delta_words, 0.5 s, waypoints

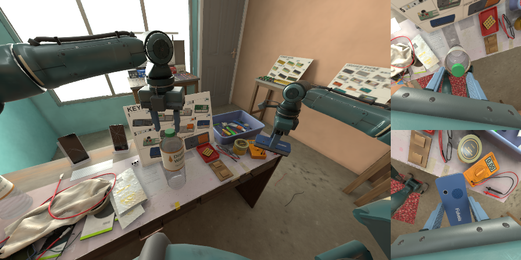R 321 353 410, -1 100 1, 47 0 88, 57. L -87 232 333, 0 100 -1, 100 0 -10, 51. Base. Head -14 36. Camera 531, 0 59 81, 100 0 0

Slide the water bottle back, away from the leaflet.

R up 1 close 12 L left 6 up 25 near 59 open 9 B500500500
